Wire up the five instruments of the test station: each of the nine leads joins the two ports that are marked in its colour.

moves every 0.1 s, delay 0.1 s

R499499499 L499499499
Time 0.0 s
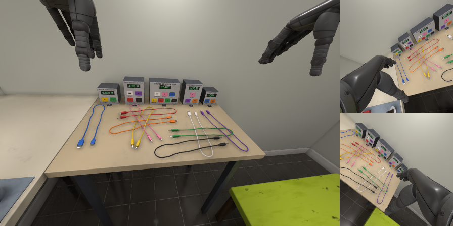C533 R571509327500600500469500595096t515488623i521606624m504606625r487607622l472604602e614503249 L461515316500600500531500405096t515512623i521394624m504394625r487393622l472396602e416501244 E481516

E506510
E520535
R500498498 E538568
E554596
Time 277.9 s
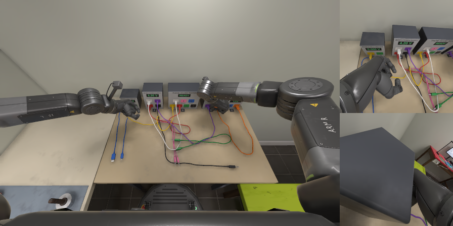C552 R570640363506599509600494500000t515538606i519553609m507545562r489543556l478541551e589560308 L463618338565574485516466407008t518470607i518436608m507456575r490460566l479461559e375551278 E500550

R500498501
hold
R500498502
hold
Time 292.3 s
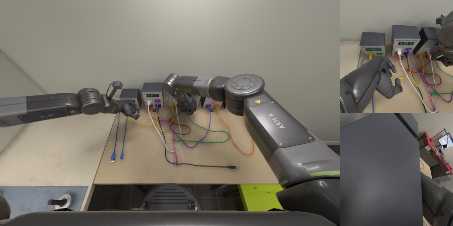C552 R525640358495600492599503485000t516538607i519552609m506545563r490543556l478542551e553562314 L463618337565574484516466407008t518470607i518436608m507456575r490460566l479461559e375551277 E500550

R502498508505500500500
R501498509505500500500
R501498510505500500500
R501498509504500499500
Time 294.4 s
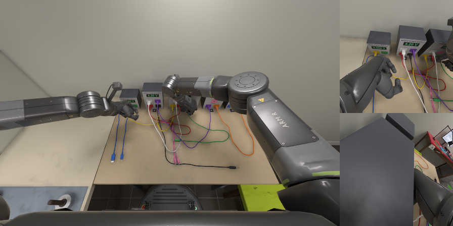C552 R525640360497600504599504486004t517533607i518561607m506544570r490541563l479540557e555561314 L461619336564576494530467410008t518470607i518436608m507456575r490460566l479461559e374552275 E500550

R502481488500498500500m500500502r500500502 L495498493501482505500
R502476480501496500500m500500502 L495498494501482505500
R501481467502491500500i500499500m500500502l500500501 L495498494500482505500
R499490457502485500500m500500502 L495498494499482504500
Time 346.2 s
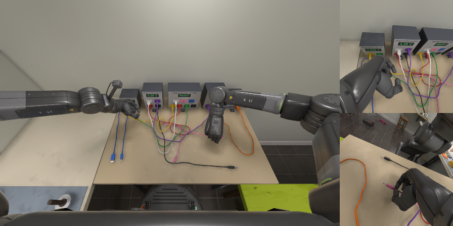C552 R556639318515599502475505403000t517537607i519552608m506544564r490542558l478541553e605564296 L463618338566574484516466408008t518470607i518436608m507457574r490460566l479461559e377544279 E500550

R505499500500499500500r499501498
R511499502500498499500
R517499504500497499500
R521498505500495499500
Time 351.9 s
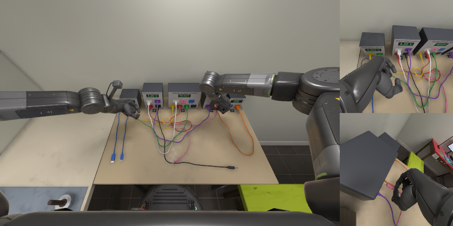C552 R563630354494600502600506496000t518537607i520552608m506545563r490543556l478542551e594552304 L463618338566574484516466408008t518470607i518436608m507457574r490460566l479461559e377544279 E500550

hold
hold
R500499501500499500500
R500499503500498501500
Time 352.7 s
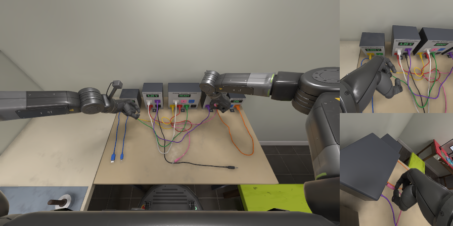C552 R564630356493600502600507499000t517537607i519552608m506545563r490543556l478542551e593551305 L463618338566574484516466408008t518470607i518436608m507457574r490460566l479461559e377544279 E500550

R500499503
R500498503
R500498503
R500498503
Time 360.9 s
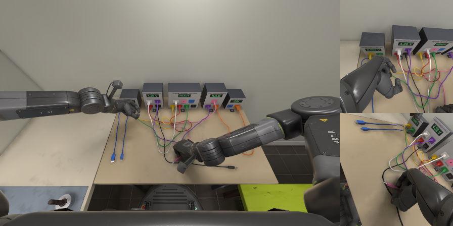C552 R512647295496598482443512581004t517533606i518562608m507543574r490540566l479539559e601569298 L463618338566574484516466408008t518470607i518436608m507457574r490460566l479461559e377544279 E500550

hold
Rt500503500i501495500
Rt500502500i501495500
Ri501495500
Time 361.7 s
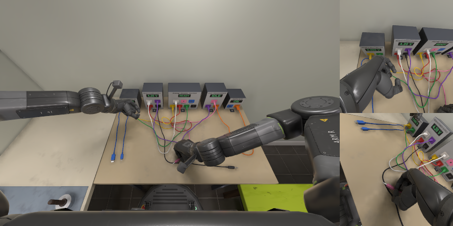C552 R512647295496598482443512581000t517537607i519553608m507543574r490540566l479539559e601569298 L463618338566574484516466408008t518470607i518436608m507457574r490460566l479461559e377544279 E500550

Rt502515492i503486491
Rm500500497r500500497l501500497
Rm500500497r500500497
Rm500500497l501501498
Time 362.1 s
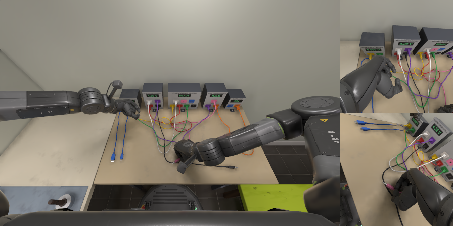C552 R512647295496598482443512581000t518537607i519552608m507544571r490540562l479539556e601569298 L463618338566574484516466408008t518470607i518436608m507457574r490460566l479461559e377544279 E500550

Rm500500497r500501497l500500498
R500497499
R500494499m500500497r500501497l500500498
R500488500
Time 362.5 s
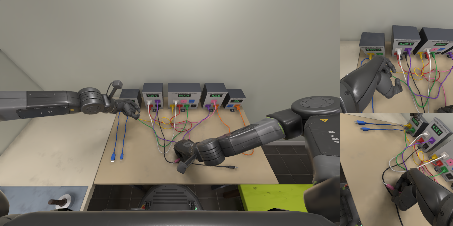C552 R512646295496598482443512581000t518537607i519552609m507544567r490541559l479540554e601568298 L463618338566574484516466408008t518470607i518436608m507457574r490460566l479461559e377544279 E500550

R501483500m500500497r500501498l500501498
R501484500
R500488499
R500493499m500501499r500501499l500501499
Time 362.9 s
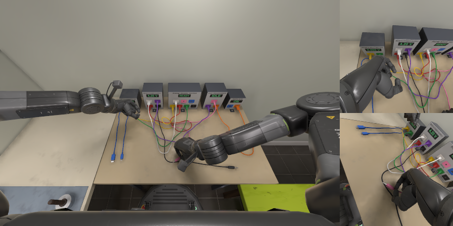C552 R512640295496598482443512581000t518537607i519552609m507544564r490542557l478541552e602564299 L463618338566574484516466408008t518470607i518436608m507457574r490460566l479461559e377544279 E500550

hold
hold
hold
R501498501500503500500
R501496503500506500500
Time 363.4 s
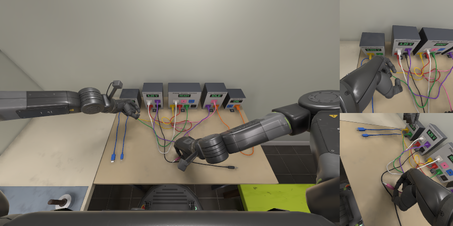C552 R512639295496598482443512581000t518537607i519552609m507545563r490542556l478542551e602564299 L463618338566574484516466408008t518470607i518436608m507457574r490460566l479461559e377544279 E500550

R502494507501511500500
R503492510501515500500
R503491512501518499500
R503490513501520499500e491498507
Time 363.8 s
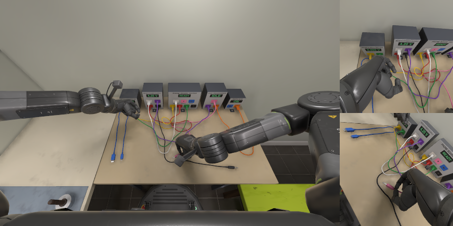C552 R513637298493598484458511590000t517537607i519552609m507545563r490542556l478542551e601565299 L463618338566574484516466408008t518470607i518436608m507457574r490460566l479461559e377544279 E500550

R503490514501520499500e490499507
R503490514501519499500
R503491513500519499500
R504491513500520499500
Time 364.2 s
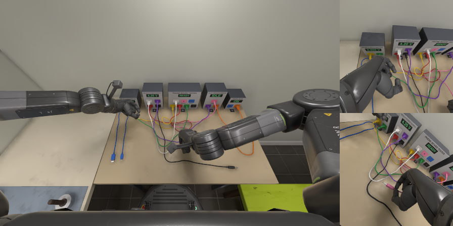C552 R513633304490599488486511598000t517537607i519552609m507545563r490542556l478542551e597565302 L463618338566574484516466408008t518470607i518436608m507457574r490460566l479461559e377544279 E500550

R503492513501520499500
R503492513501520498500
R503492512501519498500
R503493513500519499500
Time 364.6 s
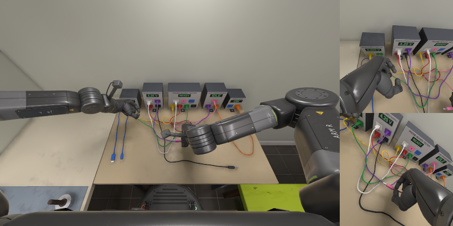C552 R515630310489599491515511598000t517537607i519552609m507545563r490542556l478542551e592566304 L463618338566574484516466408008t518470607i518436608m507457574r490460566l479461559e377544279 E500550

R503493513500520499500
R504494513500520498500
R503495513500519498500e486497507
R503495513500519499500e485487508
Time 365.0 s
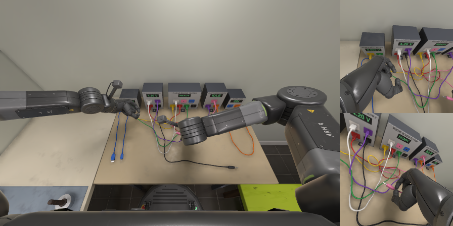C552 R516627316489599494542510590000t517537607i519552609m507545563r490542556l478542551e587566307 L463618338566574484516466408008t518470607i518436608m507457574r490460566l479461559e377544279 E500550

R503495513501520499500e483479510
R503496512500520499500e482477509
R503497513500519499500e482476508
R503497513500519499500e483476507
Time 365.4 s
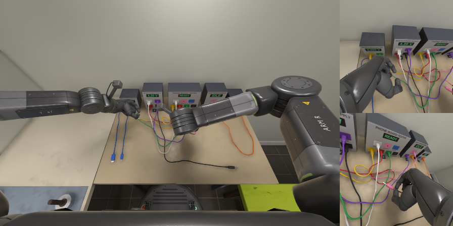C552 R517626322489599498566509574000t517537607i519552609m507545563r490542556l478542551e580557310 L463618338566574484516466408008t518470607i518436608m507457574r490460566l479461559e377544279 E500550

R503498513499520499500e485484505
R503498513499520499500e485486504
R504499513499519499500e487492503
R504500512499519499500e487492503
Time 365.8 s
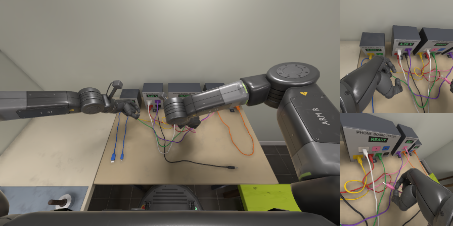C552 R518626328490600500585508552000t517537607i519552609m507545563r490542556l478542551e574551312 L463619338566574484516466408008t518470607i518436608m507457574r490460566l479461559e377544279 E500550

R503500513499519499500e486492503
R503500513500519499500e488496502
R503499513500519499500 Le499502499
R503499513499519499500
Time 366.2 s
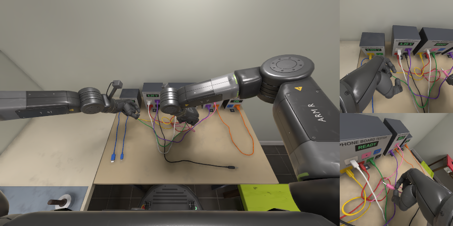C552 R519626334492600501596508526000t517537607i519552609m507545563r490542556l478542551e569550313 L463619338566574484516466407008t518470607i518436608m507457574r490460566l479461559e377544279 E500550

R503500511499517499500
R503500510500515500500
R502500507500511500500
R502499504500507500500
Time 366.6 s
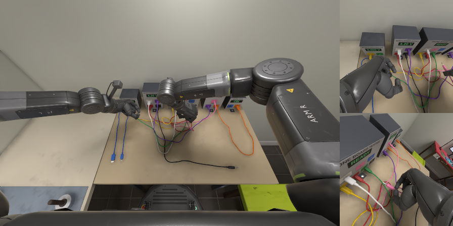C552 R520626339493600502600507503000t517537607i519552609m507545563r490542556l478542551e566552313 L463618338566574484516466408008t518470607i518436608m507457574r490460566l479461559e377545279 E500550

R501499501500503500500
hold
hold
hold
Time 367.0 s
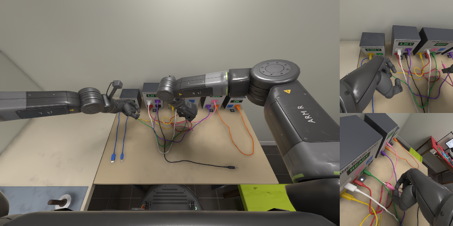C552 R520626340493600502600507498000t517537607i519552609m507545563r490542556l478542551e566552314 L463618338566574484516466408008t518470607i518436608m507457574r490460566l479461559e377545279 E500550

R501500505
R501501511502499500500
R502503517503499500500
R502504522504499501500
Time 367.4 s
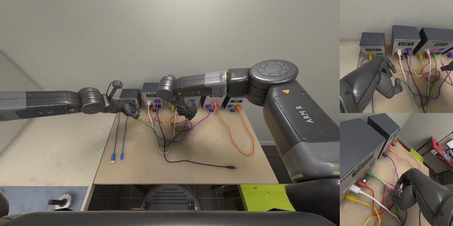C552 R520627344493600504600507499000t517537607i519552609m507545563r490542556l478542551e565552314 L463618338566574484516466408008t518470607i518436608m507457574r490460566l479461559e377545279 E500550

R501504524503499501500
R501504522503499500500
R501503516502499500500
R501501510
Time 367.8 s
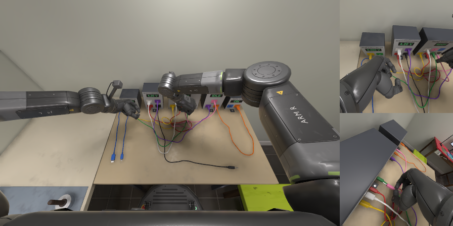C552 R520629353493599507600507501000t517537607i519552609m507545563r490542556l478542551e562553314 L463618338566574484516466408008t518470607i518436608m507457574r490460566l479461559e377545279 E500550

hold
R501499500
hold
hold
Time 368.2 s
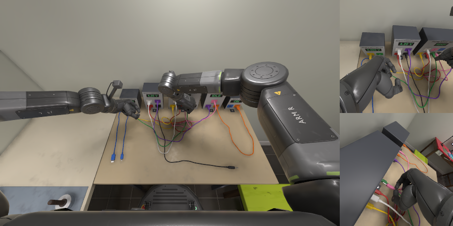C552 R520630355493599508600507501000t517537607i519552609m507545563r490542556l478542551e561554314 L463618338566574484516466408008t518470607i518436608m507457574r490460566l479461559e377545279 E500550

R501499501
R501499503
R501499503
R501499503
R501499503
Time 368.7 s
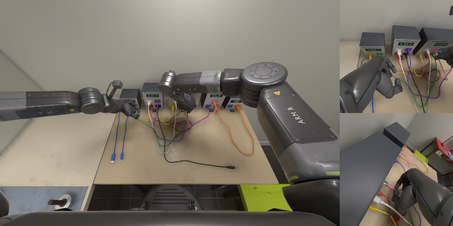C552 R520630356493599508600507501000t517537607i519552609m507545563r490542556l478542551e561554314 L463618338566574484516466408008t518470607i518436608m507457574r490460566l479461559e377545279 E500550

R501499503
R501499503
R501499503
R501499503
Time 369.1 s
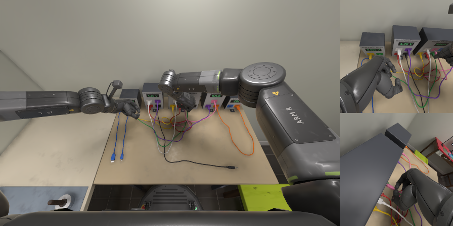C552 R520630358493599508600507501000t518537607i519552609m507545563r490542556l478542551e560554314 L463618338566574484516466408008t518470607i518436608m507457574r490460566l479461559e377545279 E500550

R501498503
R501498502501500500500
hold
hold
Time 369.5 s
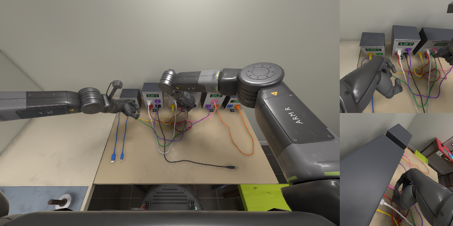C552 R520630359493599508600507501000t517537607i519552609m507545563r490542556l478542551e560555314 L463618338566574484516466408008t518470607i518436608m507457574r490460566l479461559e377545279 E500550

R501499504
R501499507
R500499507
R501498508
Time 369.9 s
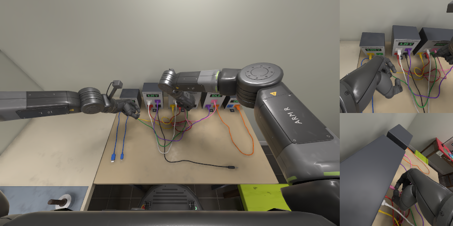C552 R520630360493599508600507501000t517537607i519553609m507545563r490542556l478542551e558555314 L463618338566574484516466408008t518470607i518436608m507457574r490460566l479461559e377545279 E500550

R501498509
R501498511
R501498512t503514491i504485488r499501500
R501499512i503486489
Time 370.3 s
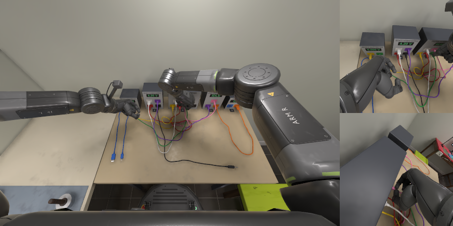C552 R520629362493599508600507501000t516537607i519553609m507545563r490542556l478542551e557555315 L463618338566574484516466407008t518470607i518436608m507457574r490460566l479461559e377545280 E500550

hold
R501500510
R501500506
R501500502
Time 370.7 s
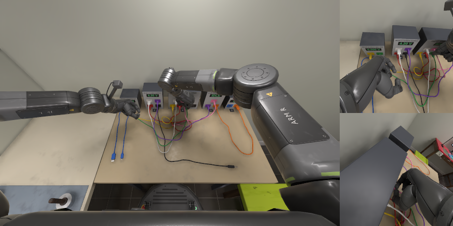C552 R520630363493599508600507501000t517538607i519553609m507545563r490543556l478542551e557555316 L463618338566574484516466407008t518470607i518436608m507457574r490460566l479461559e377545280 E500550

R501500501
hold
hold
hold
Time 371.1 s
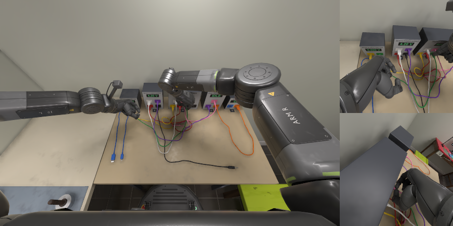C552 R520630361493599508600507501000t517537606i519553609m507545563r490543556l478542551e558555314 L463618338566574484516466408008t518470607i518436608m507457574r490460566l479461559e377545279 E500550

R501500499t501507496i501492495
R501500497t499500500i500499500
Rt500499500i500501500
R500498497t500498500i500502500
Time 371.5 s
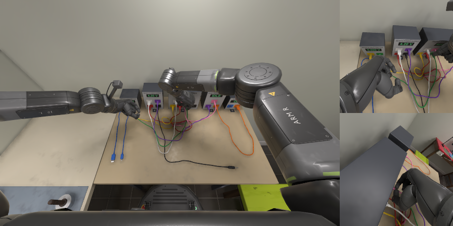C552 R520630361493599508600507501000t517537607i519553609m507545563r490543556l478542551e559555314 L463618338566574484516466408008t518470607i518436608m507457574r490460566l479461559e377545279 E500550

R501494496t500497500i500503500
R502488493t500496500i500505500m500500501r500499501l500500501
R504480487501503500500t500495500i499508499m500499505r500498503l500499504
R507475481501506500500t501498500i499506499m500500506r500499503l500499503
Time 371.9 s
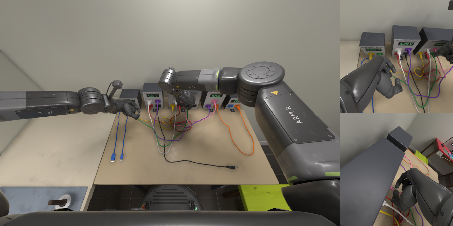C552 R520628359493599508600507501001t517534606i519556609m507545563r490543556l478542551e560553314 L463618338566574484516466408008t518470607i518436608m507457574r490460566l479461559e377545279 E500550

R511481476500511500500m499500506r500499506l501498505
R514490473500516500500m499500506l501500503
R515495471500518500500m500500502l500501503e515497498
R514496471500518500500i500499500m500500502r500500502l500500502e511488498
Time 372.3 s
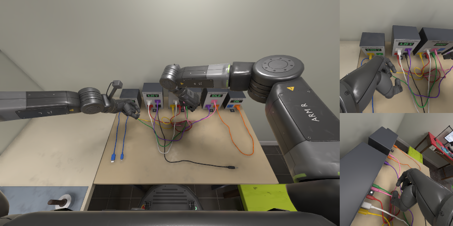C552 R525620349495599511598507483005t518532606i518562608m506544572r490541563l478540557e568549313 L463618338566574484516466408008t518470607i518436608m507457574r490460566l479461559e377545279 E500550

R514497471500519500500m500500502r500500502e511484497
R515497471500519499500e512490497
R515498472500518499500r500500502l501500501
R515500472500518500500l501500501
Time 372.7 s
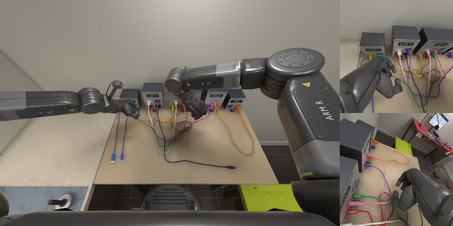C552 R531619337499599513590507458005t518532606i518562608m506544574r490541565l478540558e574545312 L463618338566574484516466408008t518470607i518436608m507457574r490460566l479461559e377545279 E500550

R515501471500519500500r500499501
R515502471500519500500l500499501
R514503472499518500500
R514504472499518499500
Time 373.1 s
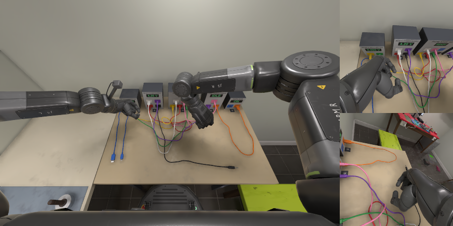C552 R537620325502599513576507435005t518532606i518562608m506544574r490540566l478539560e583546309 L463618338566574484516466408008t518470607i518436608m507457574r490460566l479461559e377545279 E500550

R514506471500518499500
R515508472500518500500
R515509472500519500500
R514509472500519499500
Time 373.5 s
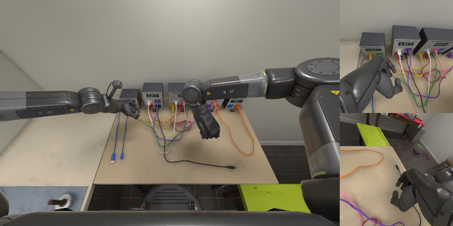C552 R542622315506599512559506419005t518532606i518562608m506544574r490540566l478539560e589548307 L463618338566574484516466408008t518470607i518436608m507457574r490460566l479461559e377545279 E500550

R514511472500518499500
R514513472500518500500e522507487
R515514472499518500500e522506486
R515514471499518500500
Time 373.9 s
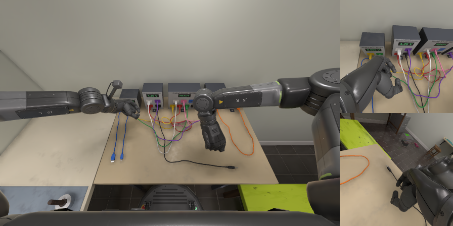C552 R548628302510599510532506405005t518532606i518562608m506544574r490540566l478539560e601552301 L463618338566574484516466408008t518470607i518436608m507457574r490460566l479461559e377545279 E500550

R514515471500518500500
R514515472500518500500
R513514475500517500500
R511511479499514499500
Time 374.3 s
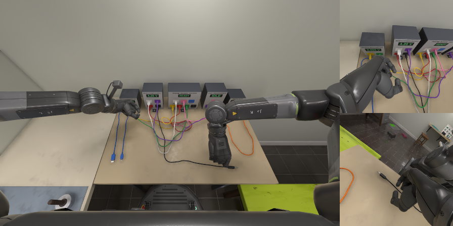C552 R553634292513599507509506401005t518532606i518562608m506544574r490540566l478539560e608555295 L463619338566574484516466408008t518470607i518436608m507457574r490460566l479461559e377545279 E500550

R508508484499510500500
R505505490500506500500
R502502495500503500500
hold
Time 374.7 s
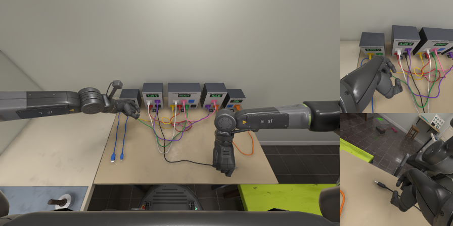C552 R557638285514599504493505400005t518532606i518562608m506544574r490540566l478539560e614557289 L463618338566574484516466408008t518470607i518436608m507457574r490460566l479461559e376545279 E500550

R500499500
hold
hold
hold
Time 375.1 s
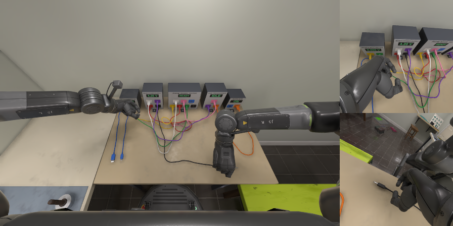C552 R557638285514599504492505400005t518532606i518562608m506544574r490540566l478539560e614557289 L463618338566574484516466408008t518470607i518436608m507457574r490460566l479461559e376545279 E500550

R504502499
R508506499500501500500
R512510499
R513514499501501500500
R509515499
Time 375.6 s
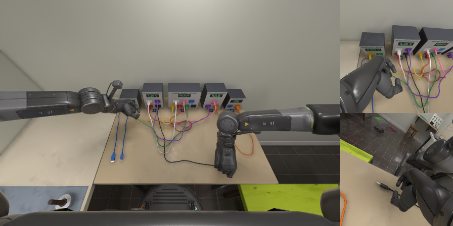C552 R561641285514599504491505400005t518532606i518562608m506544574r490540566l478539560e617559286 L463618338566574484516466408008t518470607i518436608m507457574r490460566l479461559e376545279 E500550

R504513499
R501509499
R500505499
hold
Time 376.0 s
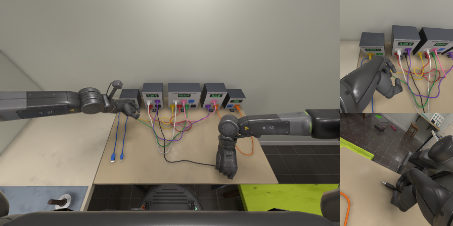C552 R562647285514599504491505401005t518532606i518562608m506544574r490540566l478539560e616561286 L463618338566574484516466408008t518470607i518436608m507457574r490460566l479461559e376545279 E500550

hold
hold
Rt500505500i501495500
hold
Ri501495500
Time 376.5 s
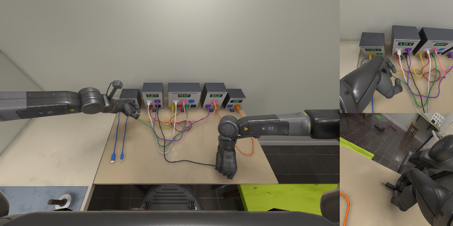C552 R562647285514599504491506401000t518536606i519558608m506544574r490540566l478539560e616561286 L463618338566574484516466408008t518470607i518436608m507457574r490460566l479461559e376545279 E500550

Ri500495500
Rt500501500i500495500
Rt500501500i500495500
Rt500499500i500499500
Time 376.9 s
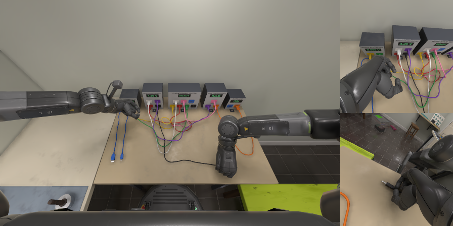C552 R562647285514599504491505401000t518537607i519553609m506544574r490540566l478539560e616561286 L463618338566574484516466408008t518470607i518436608m507457574r490460566l479461559e376545279 E500550

Rt500502498i501496497m500500499r500500499l501500499
Rm500500498r500501498l501501498
Rt501504498i501495498m500500497r500500497l501500498
Rt501505498i501495498r500500497l500500498
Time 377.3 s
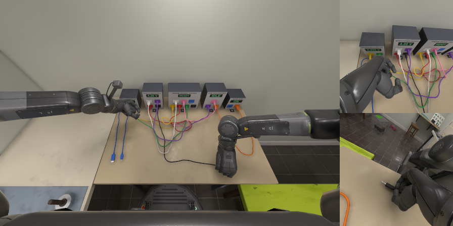C552 R562647285514599504491506401000t518537606i519552608m506544572r490540564l479539558e616561286 L463618338566574484516466408008t518470607i518436608m507457574r490460566l479461559e376545279 E500550

Rt501506497i501495497m500500498r500500497l500500498
R500498500t501507497i501494496m500500498r500501498l500501498
R500496500t501508496i501493495m500500498r500501498l500501498
R500491500
